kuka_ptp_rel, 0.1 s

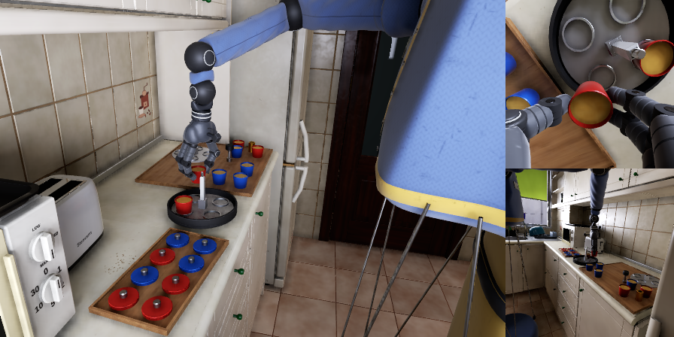R joints 91 35 -110 108 -72 -12 93, 726 -173 1008, 10 -4 -99, 37 93 0, 43, tips 0 -34 176, 15 31 178, -15 32 178. Torso joints 906. Base. Camera 156 759 1462, 35 -86 -38, -92 -39 4

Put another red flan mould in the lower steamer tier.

PTP_REL {A1 0.98, A2 -0.54, A3 -0.28, A4 0.22, A5 -0.06, A6 0.80, A7 0.73}
GRIP(27.9)
SET_torso({t1 -9.1})
